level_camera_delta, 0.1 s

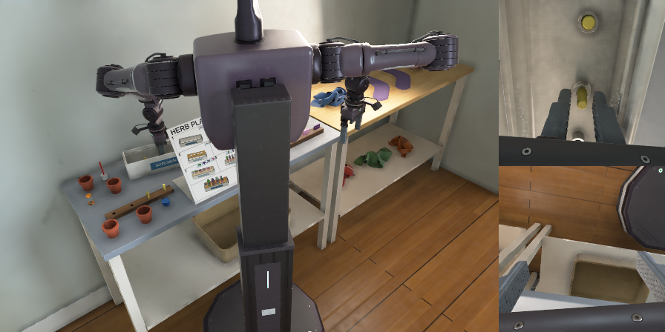R 353 788 1259, 0 100 0, -62 0 -79, 110. L -421 941 1391, 0 100 0, -39 0 92, 22. Base. Camera 985, -2 59 81, 100 4 0

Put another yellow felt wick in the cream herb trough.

R500500500500500500500 L500469500500500500500 B500500500
